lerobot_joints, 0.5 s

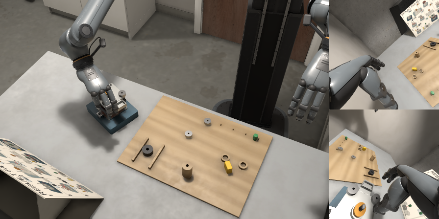R joints -1 72 -7 79 118 -56 -72, 491 -510 134, 12 12 -98, 71 69 18, 75, tips 17 1 124, 28 93 125, 6 92 125, -13 40 67. L joints 23 8 -25 123 10 -103 17, 522 61 316, 0 0 -100, -93 36 0, 96, tips 17 13 122, 29 -106 123, 6 -107 125, -18 -107 121. Torso joints 777. Base. Camera 1204 -129 1038, -62 -16 -77, -22 98 -3
{"right_j1.pos": -1.5, "right_j2.pos": 71.5, "right_j3.pos": -6.7, "right_j4.pos": 79.1, "right_j5.pos": 118.3, "right_j6.pos": -55.7, "right_j7.pos": -71.5, "right_grip.pos": 78, "right_thumb_x.pos": 16.6, "right_thumb_y.pos": 0.6, "right_thumb_z.pos": 123.6, "right_index_x.pos": 27.7, "right_index_y.pos": 92.5, "right_index_z.pos": 125.1, "right_middle_x.pos": 5.6, "right_middle_y.pos": 92.4, "right_middle_z.pos": 124.7, "right_ring_x.pos": -13.1, "right_ring_y.pos": 40.4, "right_ring_z.pos": 66.6, "left_j1.pos": 23.3, "left_j2.pos": 7.8, "left_j3.pos": -24.6, "left_j4.pos": 123.3, "left_j5.pos": 10.1, "left_j6.pos": -102.7, "left_j7.pos": 17.4, "left_grip.pos": 100, "left_thumb_x.pos": 16.9, "left_thumb_y.pos": 12.6, "left_thumb_z.pos": 122.0, "left_index_x.pos": 29.1, "left_index_y.pos": -106.0, "left_index_z.pos": 123.5, "left_middle_x.pos": 5.6, "left_middle_y.pos": -106.9, "left_middle_z.pos": 124.6, "left_ring_x.pos": -18.0, "left_ring_y.pos": -107.0, "left_ring_z.pos": 121.0, "t1.pos": 777.2, "forward.pos": 0.0, "left.pos": 0.0, "turn_left.pos": 0.0}

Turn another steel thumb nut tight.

{"right_j1.pos": -1.8, "right_j2.pos": 71.3, "right_j3.pos": -7.1, "right_j4.pos": 80.0, "right_j5.pos": 117.8, "right_j6.pos": -54.6, "right_j7.pos": -70.9, "right_grip.pos": 79, "right_thumb_x.pos": 16.8, "right_thumb_y.pos": 0.0, "right_thumb_z.pos": 123.5, "right_index_x.pos": 27.4, "right_index_y.pos": 92.9, "right_index_z.pos": 125.3, "right_middle_x.pos": 5.6, "right_middle_y.pos": 92.1, "right_middle_z.pos": 124.9, "right_ring_x.pos": -13.2, "right_ring_y.pos": 40.5, "right_ring_z.pos": 66.2, "left_j1.pos": 23.3, "left_j2.pos": 7.8, "left_j3.pos": -24.6, "left_j4.pos": 123.3, "left_j5.pos": 10.2, "left_j6.pos": -102.7, "left_j7.pos": 17.4, "left_grip.pos": 100, "left_thumb_x.pos": 16.8, "left_thumb_y.pos": 12.6, "left_thumb_z.pos": 122.0, "left_index_x.pos": 29.1, "left_index_y.pos": -106.0, "left_index_z.pos": 123.5, "left_middle_x.pos": 5.6, "left_middle_y.pos": -106.9, "left_middle_z.pos": 124.6, "left_ring_x.pos": -18.0, "left_ring_y.pos": -107.0, "left_ring_z.pos": 121.0, "t1.pos": 777.2, "forward.pos": 0.0, "left.pos": 0.0, "turn_left.pos": 0.0}
